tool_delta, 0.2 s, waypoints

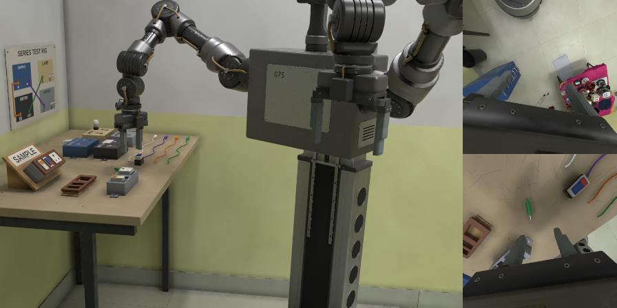R -327 431 1691, 0 100 0, 60 0 80, 56. L 209 199 872, 0 100 0, 77 0 -64, 110. Base. Camera 523, 1 25 97, 100 -3 0

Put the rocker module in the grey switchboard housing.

R556579504500500447500 L501499500500500500500 B501500499
